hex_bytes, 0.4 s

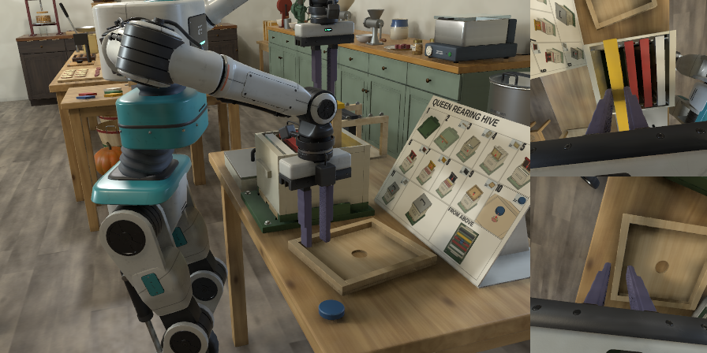R 80 456 867, 0 100 0, 90 0 44, 30. L 132 245 1194, 0 100 1, -96 0 -27, 22. Base. Camera 529, -1 35 94, 100 4 0

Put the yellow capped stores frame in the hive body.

800800800800800800C3A800808B217F07EC7E6FFE800800800
